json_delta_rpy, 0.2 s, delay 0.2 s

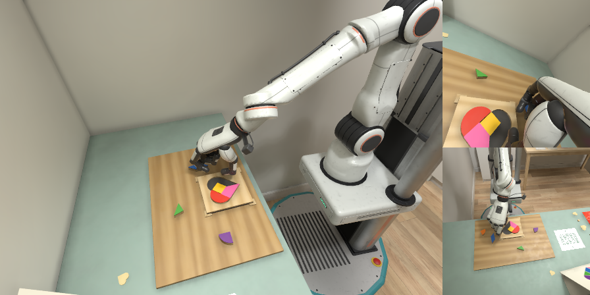R 560 5 45, -1 2 -100, 92 -40 -1, 21, tips 23 36 155, 24 96 156, 9 62 104, -14 58 93, -30 55 83. Base. Camera 619 558 649, -11 -74 -66, -98 18 -3

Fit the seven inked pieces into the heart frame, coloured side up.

{"arm": {"position": {"x": 1.7, "y": -14.8, "z": 0.3}, "rotation": {"roll": 0.0, "pitch": -0.1, "yaw": 5.7}, "grip": 0.15}}
